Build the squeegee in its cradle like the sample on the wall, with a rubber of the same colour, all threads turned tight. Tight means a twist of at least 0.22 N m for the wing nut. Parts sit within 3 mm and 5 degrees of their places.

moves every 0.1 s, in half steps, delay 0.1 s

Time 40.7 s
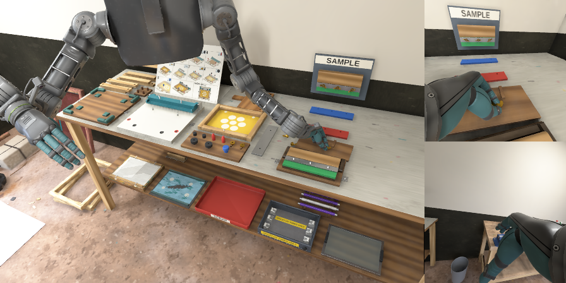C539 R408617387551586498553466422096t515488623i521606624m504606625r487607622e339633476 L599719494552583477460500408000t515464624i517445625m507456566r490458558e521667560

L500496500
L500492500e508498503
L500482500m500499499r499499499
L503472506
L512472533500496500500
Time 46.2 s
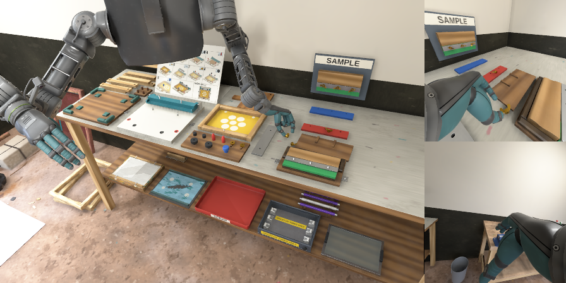C539 R408617387551586498553466422096t515488623i521606624m504606625r487607622e339633476 L563712514525583451411500454016t515475624i515431626m507456574r490460566e515640609

L520550458499492499500t500496500i500506500
L510544479t500496500i500504499e503532469
L503528497500498500500i500503500e503514486
Lt500497500e503504494
Lt500498499i500504499
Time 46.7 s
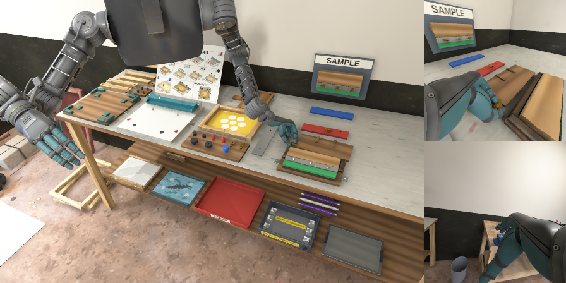C539 R408618387551586498553466422096t515488623i521606624m504606625r487607622e339633476 L567721507529583451413500450007t515469624i515439625m507456574r490460566e515649600

Lt501489497i502512496m500500497r500500497
Lt500499500i500499500m499500500r500501500
Lt500501501m500500501
Lt500500501i500501500m500500501r500500501
Lt501493498i502509497m500500497r500499498
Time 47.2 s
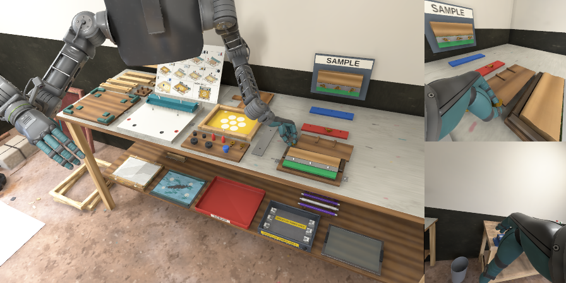C539 R408617387551586498553466422096t515488623i521606624m504606625r487607622e339633476 L567721507528583451414500450002t515466624i516441625m506456574r490460566e515649600

Lt501488496i502513496r500500497
Lt500499500i500497501m500500501r500500501
Lt500496499i500501500m500500501r500500501
Lt501492498i501506498m500500498r500499498
Lt501490497i501510496r500500497
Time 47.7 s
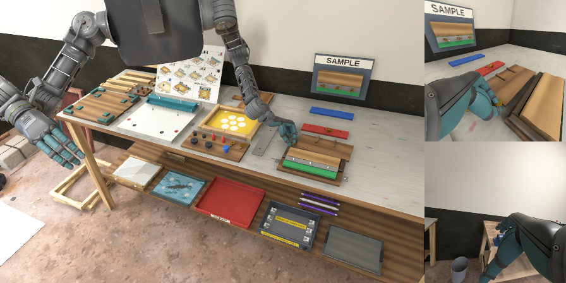C539 R408617387551586498553466422096t515488623i521606624m504606625r487607622e339633476 L567721507528583451414500450000t515464624i516442625m506456573r490460565e515649600

Lm500500497r500500497
L500498500m500500497r500500497
Lm500500497
L500496500m500500497r500500497
L501492501i501508497m500500497r500499497
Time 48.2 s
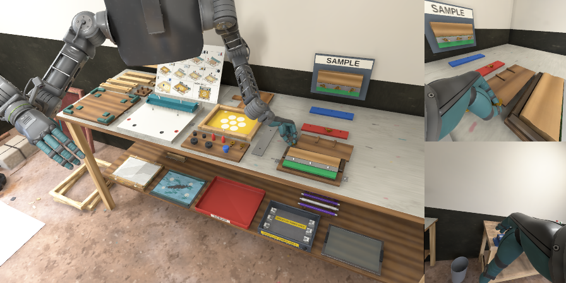C539 R408617387551586498553466422096t515488623i521606624m504606625r487607622e339633476 L567721507528583451414500450000t515463624i516444624m506456568r490459560e515649600

L501480501
L506470506500494500500m500500497r500499498
L524470527500476500500
L546480553500456500500m500499497r500499499e497504497
L559490568500444500500e510508490
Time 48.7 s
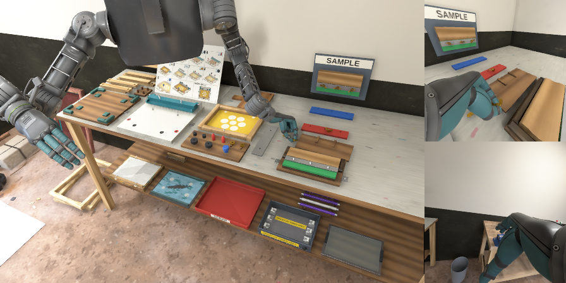C539 R408617387552586498553466422096t515488623i521606624m504606625r487607622e339633476 L568717508530583452415500447000t515463624i516444624m506456565r490458557e514648601

L567494574500440500500e504516482
L567498574500438500500e486526472
L563504573501440501500e485530465
L550512557500452500500e493528465
L536520540500466500500
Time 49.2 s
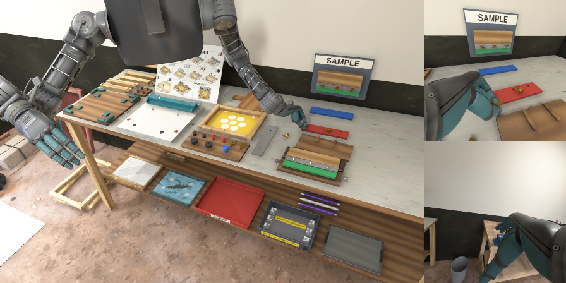C539 R408617387551586498553466422096t515488623i521606624m504606625r487607622e339633476 L585715528550583474455500411000t515463624i516444624m506455562r490457556e513653597

L517522520501482499500
L506518506
L500510500
L500504500
hold
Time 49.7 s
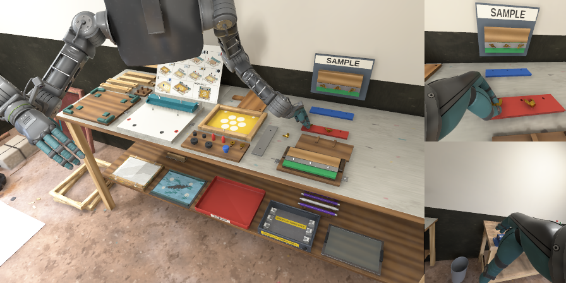C539 R408617387551586498553466422096t515488623i521606624m504606625r487607622e339633476 L590719534554583483469501405000t515463624i516444624m506455562r490457556e513656592

hold
hold
Lt501496499i501504499
Lt501500500i500501500
Lt500502500i500498500
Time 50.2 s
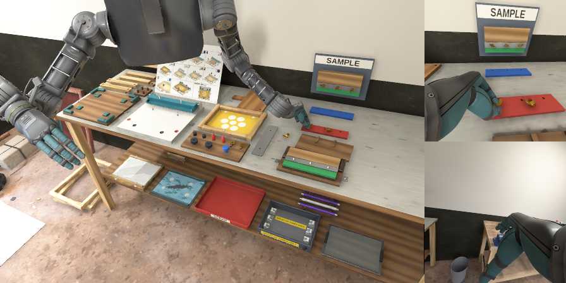C539 R408617387551586498553466422096t515488623i521606624m504606625r487607622e339633476 L590719534554583483469501405000t515464624i516444624m506455562r490457556e513656592

Lt500504500i500496500
Lt499509500i499491500m500500502r500501502
Lt500509500i499490500m500503504r500501505
Li499493501m500501505r500501505
Lm500501507r500501506
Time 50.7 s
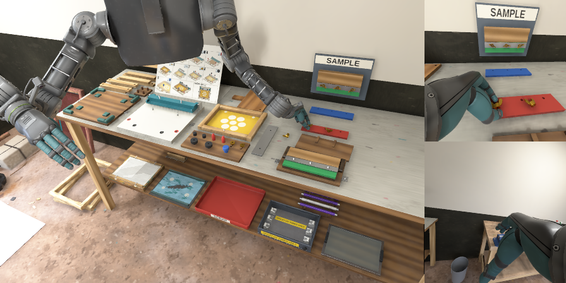C539 R408617387551586498553466422096t515488623i521606624m504606625r487607622e339633476 L590719534554583483469501405013t515473624i515434625m506456565r490459559e513656592

Lm500500506r500501505
Lt500501501m500499504r500501504
Lm500500502
L500498500m500500502
L500496500m500500502
L500492500m500500502
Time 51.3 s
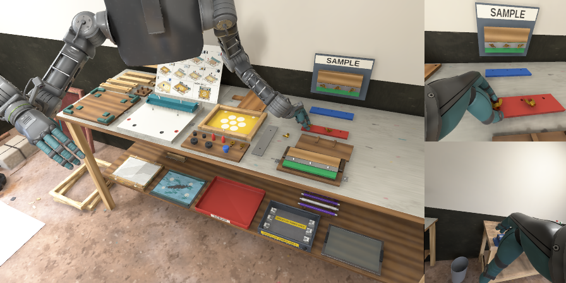C539 R408617387551586498553466422096t515488623i521606624m504606625r487607622e339633476 L590719534554583483469501405016t515475625i515432626m507457572r490460566e513656592

L500484500
L500472500
L500472500
hold
hold
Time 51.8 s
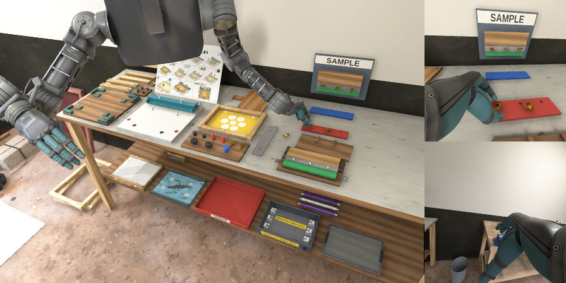C539 R408617387551586498553466422096t515488623i521606624m504606625r487607622e339633476 L590714534554583483469501405016t515475625i515432626m507457574r490460566e512655593

hold
L500500500t500501500i500498500
Lt499508501i499489501
Lt499522501i499478501
Lt500528500i500469499
Lt501527498i501476498
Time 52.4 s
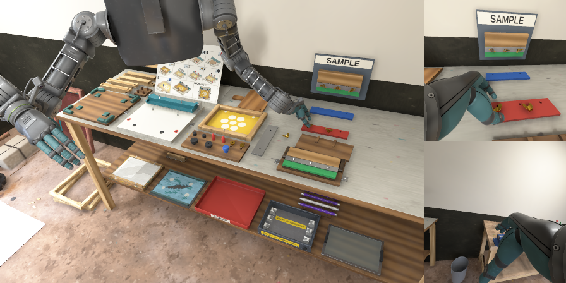C539 R408617387551586498553466422096t515488623i521606624m504606625r487607622e339633476 L590714534554583483469501405029t514483626i514421627m507457574r490460566e512655593

Lt501519497i501484497
hold
hold
hold
L501500504500516500500t500489501i500515501e508480526
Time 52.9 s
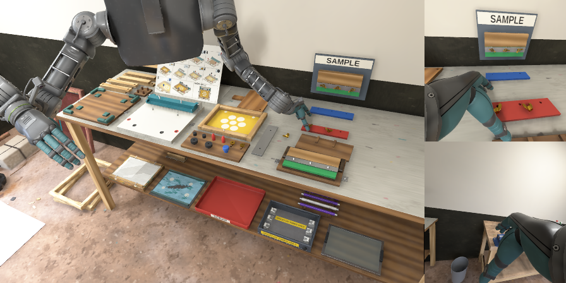C539 R408617387551586498553466422096t515488623i521606624m504606625r487607622e339633476 L590714534554583483469501405071t515511623i515395624m507457574r490460566e512655593

L504498510500534500500i500516500
L507498518500552500500t500487500i500514496
L508496517500564500500t500490496i500513484
L508496517500572500500t500489490i501511484e504410578
L510496518499574499500t500487484i501510488e505408568
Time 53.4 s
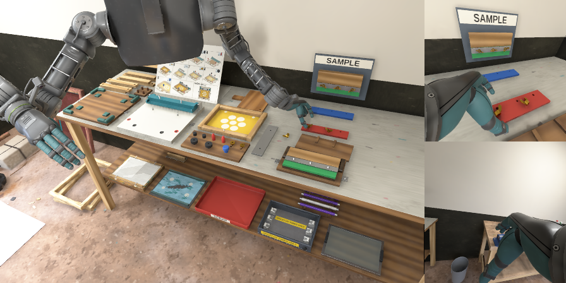C539 R408617387552586498553466422096t515488623i521606624m504606625r487607622e339633476 L591714536546583467441501419046t515497624i515415620m507457574r490460566e514644606

L510498518497574500500t500490486i501510496e505414557
L510498516499574501500t501489491i501510499e487440538
L508498514500564500500t501490497i501512500e466474520
L507498513499554499500t501488499i501511500e463494508
L507498510499546499500i501505500e476500504
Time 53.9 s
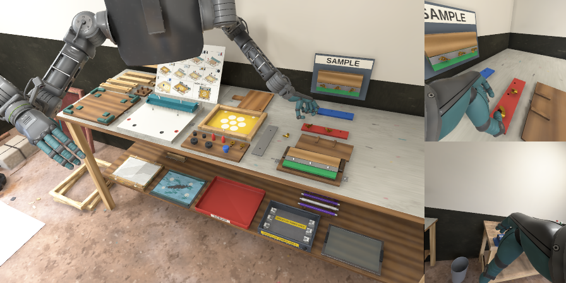C539 R408617387552586498553466422096t515488623i521606624m504606625r487607622e339633476 L592713539517583447405499469020t516479607i517432608m507457574r490460566e512627618

L508496509499538499500t501494500i501504500e490500501
L506496506500528500500t501494500e499498501
L504500504500522500500t500501500i500503499e503500500
L503500503500520500500t500498498i501507497m500500498r500500499e506500500
L503500503500522500500t500498500i499500500m499500500r500500501e507500499
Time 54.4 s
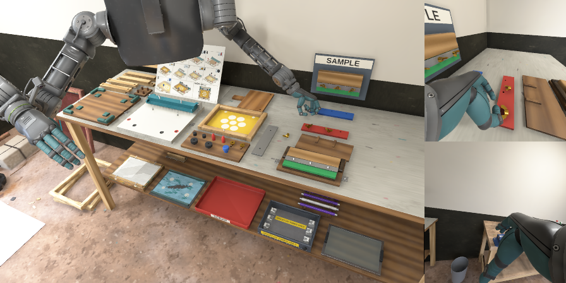C539 R408617387551586498553466422096t515488623i521606624m504606625r487607622e339633476 L593713541500582443400499499005t517469607i518440608m507457574r490460566e510627618

L503500506500522500500t501496498i501503499m500500499r500500499e508498500
L504500504500520500500t500499500i499496501m500500501r500500501e510498499
L504500504500522500500t500499500m500500501e514498500
L503498503500526500500i499497501e514502497
L504498504500528500500
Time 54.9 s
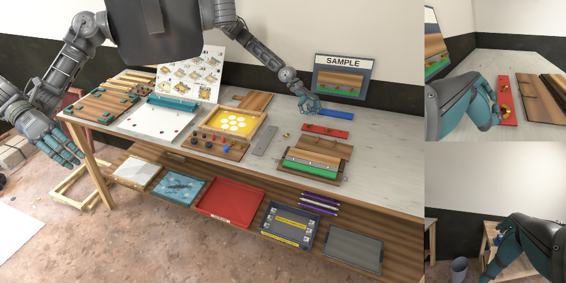C539 R408617387551586498553466422096t515488623i521606624m504606625r487607622e339633476 L594712542490582444401499516003t518467606i518441607m506457574r490460566e512627618

L503496500499520499500
L499500499499510499500
hold
hold
hold
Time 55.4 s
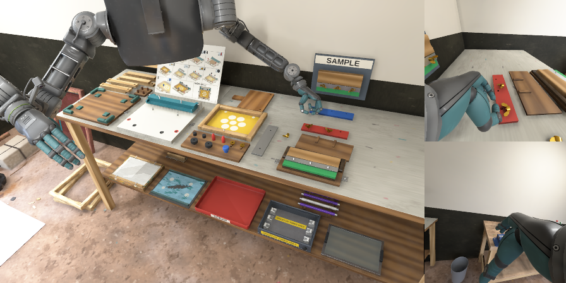C539 R408617387551586498553466422096t515488623i521606624m504606625r487607622e339633476 L594712543483582445405500530003t518466606i518440608m506457574r490460566e512630617

L493518470500504500500
L488534448500508500500e530516485
L490540450e527522482
L496532479e510520485
L499524499
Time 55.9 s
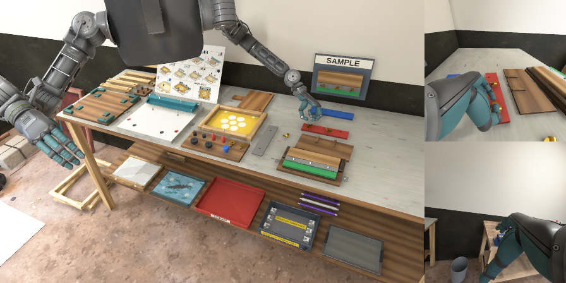C539 R408617387551586498553466422096t515488623i521606624m504606625r487607622e339633476 L592717535481582446406500533003t518466606i518440608m506457574r490460566e516633614

L499516501
L500510500
L500506500
L500504500
hold
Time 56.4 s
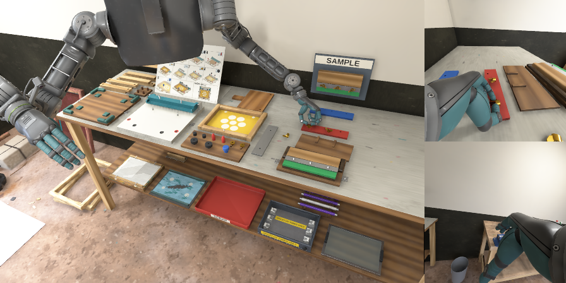C539 R408618387551586498553466422096t515488623i521606624m504606625r487607622e339633476 L592722535481582446406500533003t518466606i518440608m506457574r490460566e515636612

hold
L500496500t499507500i499494500
L500492500t498517500i498486500
L500488500500502500500t499515500
L500488500t500509500
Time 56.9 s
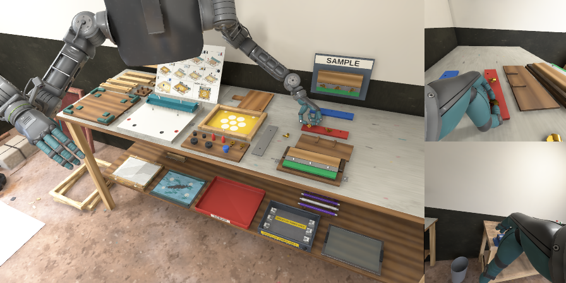C539 R408617387551586498553466422096t515488623i521606624m504606625r487607622e339633476 L592721535481582446406500533012t517473606i517434608m506457574r490460566e515635612

L500490500t500502500
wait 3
L500500500
hold
hold
L503506503500492500500
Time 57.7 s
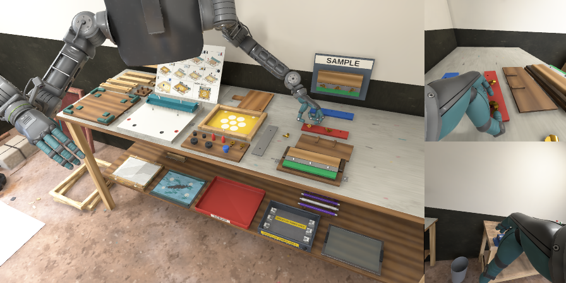C539 R408617387551586498553466422096t515488623i521606624m504606625r487607622e339633476 L592719535480582446406500534025t516481606i516426608m506457574r490460566e516634613

L503512506500484500500
L503518506500486500500
L501518501500492500500
L500514500
hold
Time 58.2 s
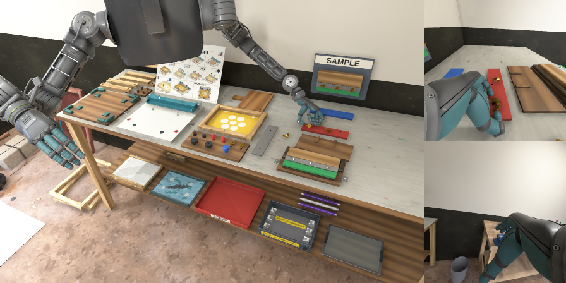C539 R408617387551586498553466422096t515488623i521606624m504606625r487607622e339633476 L593723536485582445403500526025t516481606i516426608m506457574r490460566e516634613

hold
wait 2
Lt501495500i501505500
hold
Li501505500
Li500505500
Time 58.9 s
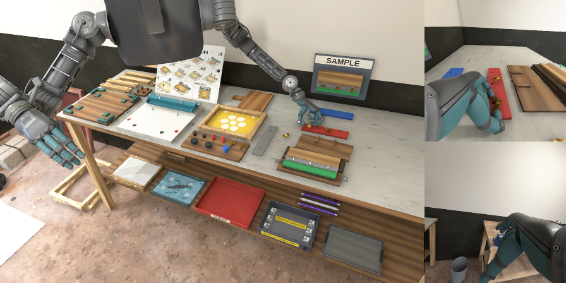C539 R408617387551586498553466422096t515488623i521606624m504606625r487607622e339633476 L593723536485582445403500526019t517477606i517430608m506457574r490460566e516635613

Li500505500
Lt500498500i500505500
Lt499500499i500502499r500500499
Lt500497499i501503498m500500497r500500497
hold
Lt500495499i501506498m500500497r500500497
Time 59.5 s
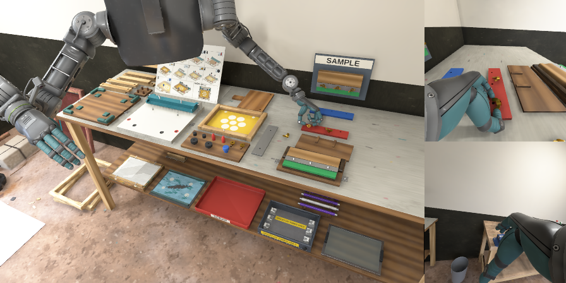C539 R408617387551586498553466422096t515488623i521606624m504606625r487607622e339633476 L593723536485582445403500526017t517477607i517433608m506457574r490460566e516635613

Lm500500497r500500497
Lm500500497
Lm500500497r500500497
Lm500500497r500500497
L501500499
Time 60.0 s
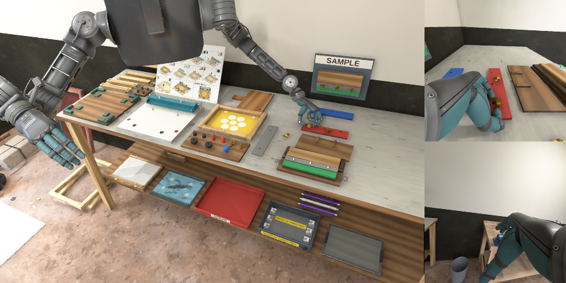C539 R408618387551586498553466422096t515488623i521606624m504606625r487607622e339633476 L593723536485582445403500526017t517476607i517433608m506456568r490460560e516635613

L501498499m500500497r500499497
L500496500
L500492500m500500497
L499480499m500499498r500499499e499490507
L499470496503502500500e491490508
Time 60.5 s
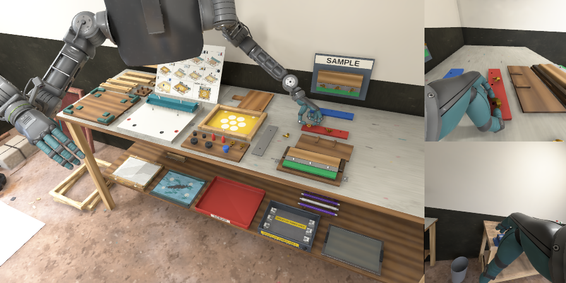C539 R408617387551586498553466422096t515488623i521606624m504606625r487607622e339633476 L593722536485582445403500526017t517476607i517433608m506456565r490459557e516634613

L499472493511504497500e493492507
L496482487520506494500m500499499r500499499
L497488483526506492500
L497492483527506490500
L496494479533508488500
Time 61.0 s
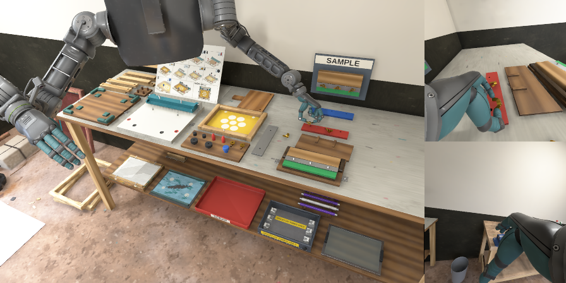C539 R408618387551586498553466422096t515488623i521606624m504606625r487607622e339633476 L592717534486589457405500530018t517476607i517433608m506455562r490457556e513634614

L493494470545512483500
L493494462557514478500
L493496459560516475500
L492498460561516474500e524536459
L490498462560516472500e555516474
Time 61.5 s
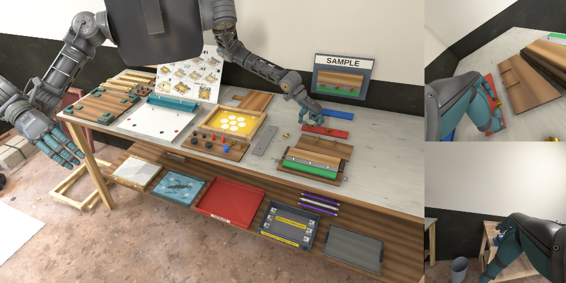C539 R408617387551586498553466422096t515488623i521606624m504606625r487607622e339633476 L591716527499600499409500541018t517476607i517433608m506455562r490457555e508648603

L492498460558516468500e561514471
L490500462557516466500e548524458
L488502462557516466500
L488504462555516465500
L489504463554516464500
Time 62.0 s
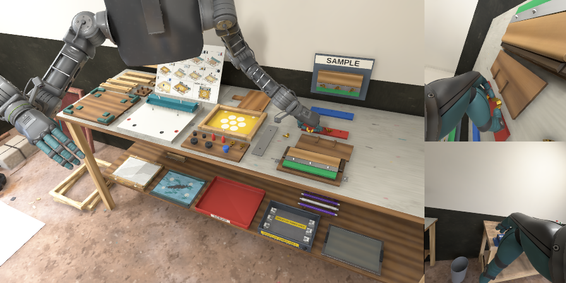C539 R408617387551586498553466422096t515488623i521606624m504606625r487607622e339633476 L589716520526587541415500552018t517476607i517433608m506455562r490457555e519654594

L489506463553516462500
L490510467547516465500
L492520474538512471500
L496524484526508480500
L497524491513504490500
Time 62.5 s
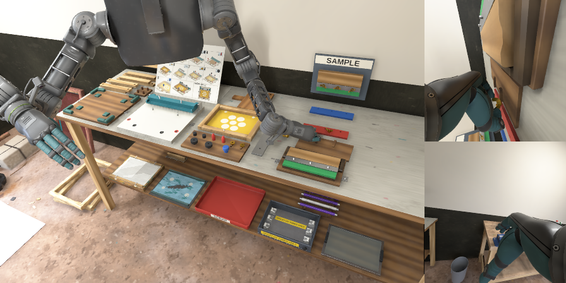C539 R408618387551586498553466422096t515488623i521606624m504606625r487607622e339633476 L588717512556549567423500564018t517476607i517433608m506455562r490457555e525660580

L500516497
hold
hold
L499502501
hold
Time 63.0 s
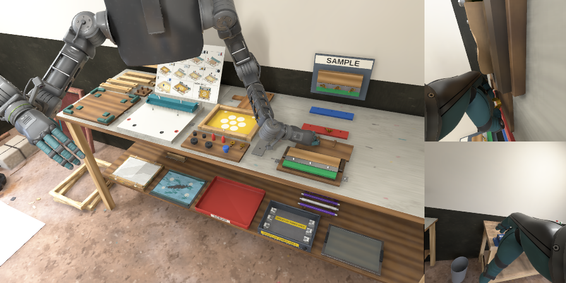C539 R408617387551586498553466422096t515488623i521606624m504606625r487607622e339633476 L588719511558545568424500565018t517476607i517433608m506455562r490457555e525662576

Lt500496498i501505498
Lt500499499i500502499
Lt500501500i500499500
Lt500504501i500497500
Lt499506501i499495500
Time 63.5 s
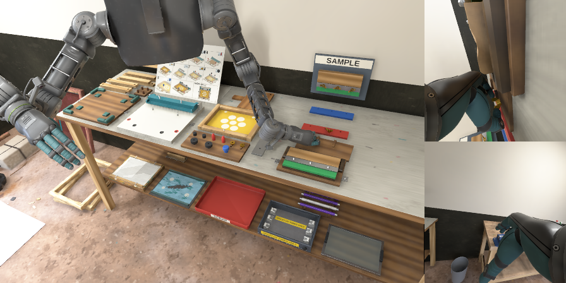C539 R408618387551586498553466422096t515488623i521606624m504606625r487607622e339633476 L587720511558545568424500565018t517476607i517432608m506455562r490457555e525662577

Lt499505500i499493500m500501505r500502504
Li499495499m500501506r500503506
Lt500500499m500500506r500502508
Lm500500506
Lm500500505r500500504
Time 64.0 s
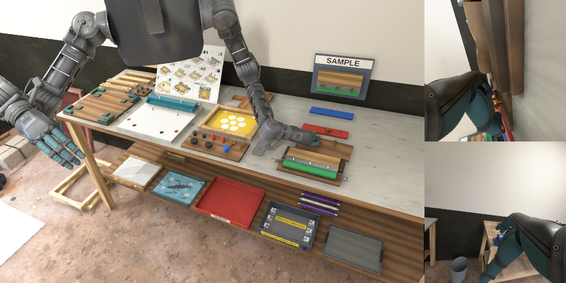C539 R408617387551586498553466422096t515488623i521606624m504606625r487607622e339633476 L587720511558545568424500565027t516482607i516425608m506455568r490460562e525662577

Lm500501505r500500503e510496501
Le533488502
Le558478499
L501500499e571472495
Le571468489
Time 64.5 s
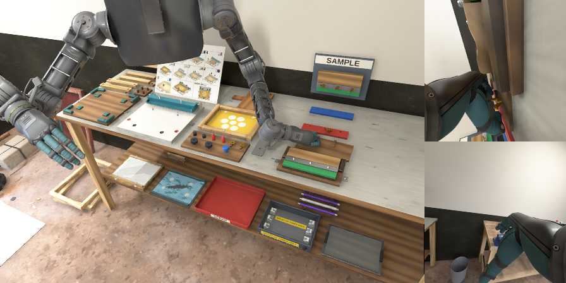C539 R408618387551586498553466422096t515488623i521606624m504606625r487607622e339633476 L588720511558545568424500565026t516481607i516425608m506456574r490460566e531659577

L499500499e568468486
Le567466482
Le562466478
L500500500e560464475
L499502499e555466471
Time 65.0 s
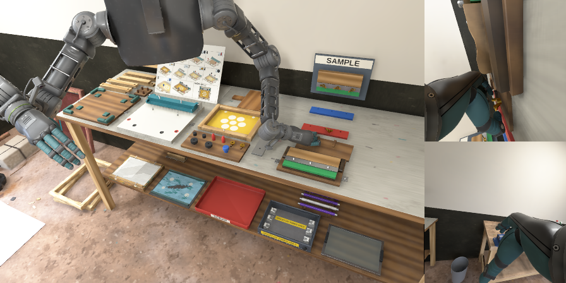C539 R408617387552586498553466422096t515488623i521606624m504606625r487607622e339633476 L588719511558545568424501565026t516481607i516425608m506456574r490460566e548651573

Le541472476
L500498500
L499496501
L499492501
L500482500499502501500
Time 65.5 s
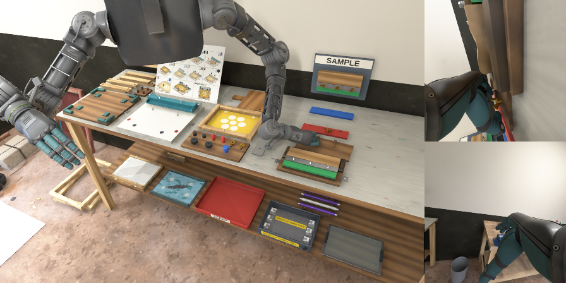C539 R408617387551586498553466422096t515488623i521606624m504606625r487607622e339633476 L587719511558545568424500565026t516481607i516425608m506456574r490460566e556646568

L499468501499504501500
L489466508497520503500
L476476518493546507500
L466488528490564513500e562392540
L462496532490570515500i500501500e573372512
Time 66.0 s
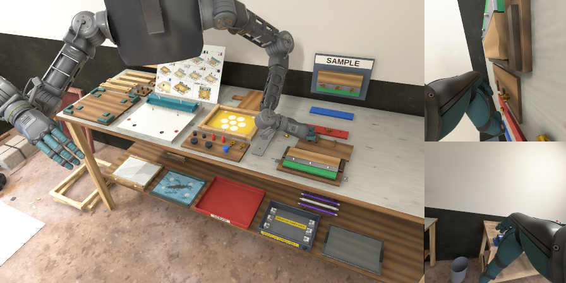C539 R408617387552586498553466422096t515488623i521606624m504606625r487607622e339633476 L585713513569550552439501579026t516481607i516425608m506456574r490460566e562637574

L460498528493570516500e574370481
L460498528494572517500e570374437
L462500529497572520500e560386407
L467500529500570520500e543406398
L469500528501570518500e526428415
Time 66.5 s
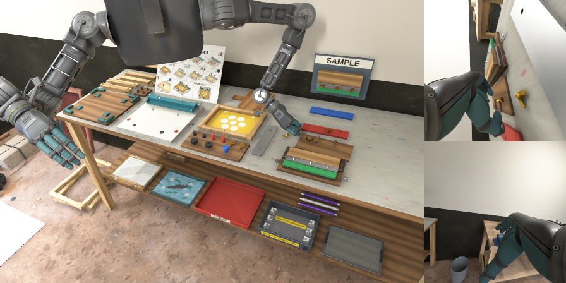C539 R408618387552586498553466422096t515488623i521606624m504606625r487607622e339633476 L576713518577563502498501600025t516481607i516426608m506456574r490460566e579606566

L470498529503570517500e515444435
Re499496501 L470498529506570517500e507452456
L473498527508570517500e506460466
L473498524510570516500e502462465
L473498524513570513500e500468463
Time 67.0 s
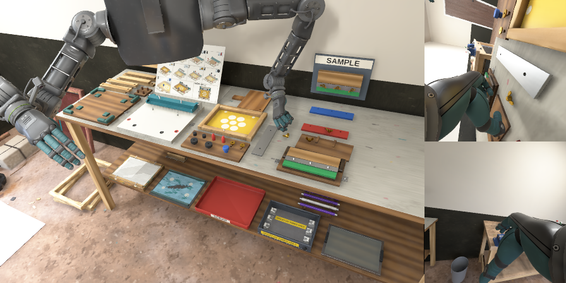C539 R408618387551586498553466422096t515488623i521606624m504606625r487607622e339633476 L567713524555575463556500583025t516481607i516426608m506456574r490460566e583591551

L476498521511564511500e499474476
L479498515508554509500e499480487
L486500511506536506500e500484492
L493500504504516501500e499496496
hold
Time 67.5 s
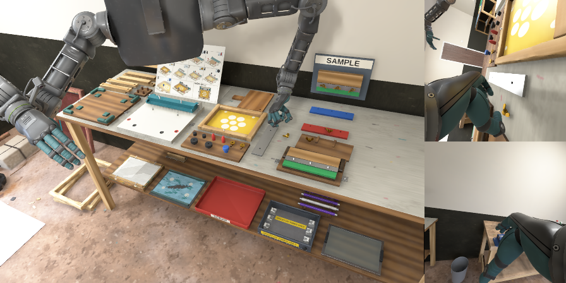C539 R408617387551586498553466422096t515488623i521606624m504606625r487607622e339633476 L561713528529582450586500550025t516481607i516426608m506456574r490460566e583585545

hold
hold
L504506490499500501500t501494500i501506500
L511514483t501488499i501512500
L517522475i501512500
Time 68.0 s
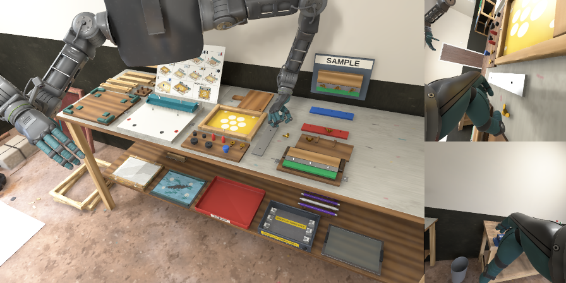C539 R408617387551586498553466422096t515488623i521606624m504606625r487607622e339633475 L561713527529582450587500550021t517479607i517429608m506456574r490460566e583585545

L520528469t501493500i501505500
L516530473t500495500i500505500
L511528483t500496500i500503500
L506524492t500504499i501505498m500500499r500500499
L501518496t500502500i500501500m500500501r500500501
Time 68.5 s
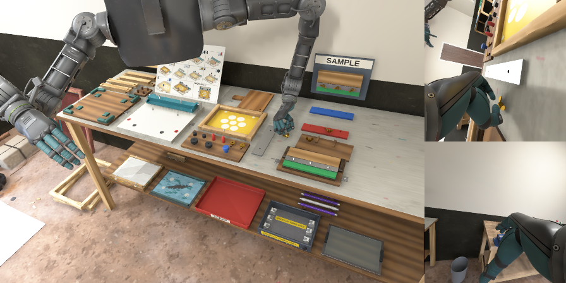C539 R408617387551586498553466422096t515488623i521606624m504606625r487607622e339633475 L565720521529582450587500550004t517467606i518439608m506457574r490460566e583590549

L499512499t501500499i501503499m500500499r500500499
L500510500t501491497i501508497m500500498r500500498
L501508501t500498500i500501500m500499500r500500499
L500508500t500497499i500502499m500500499r500500499
Lt500496499i500504499m500500497r500500497
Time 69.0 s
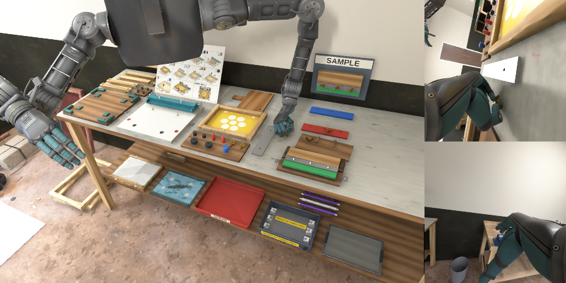C539 R408617387552586498553466422096t515488623i521606624m504606625r487607622e339633475 L565723521529582450586500550001t518466605i519443606m506456573r490460565e583593552

L500506500t501498500i501503500
Li500503500m500500497r500500497
Lt501500500i500502500m500500497r500500497
Lt500501501m500500497r500499498
L500504500t500501500i500501500m500500499r500500499
L500500500t500499500i501500500m500500502r500500502
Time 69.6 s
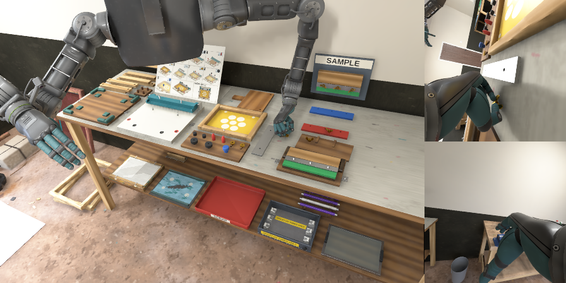C539 R408618387552586498553466422096t515488623i521606624m504606625r487607622e339633476 L565723521528582450586500550001t517465605i519443606m506456568r490460560e583593552

L500494500t500502500i500498500m500500502
L500490500t500504500i499495500
L500490500t499510501i498488501m500500502r500500501
L500494500t499513501i498485501m500500503r500500503
L500496500m500500502r500500503
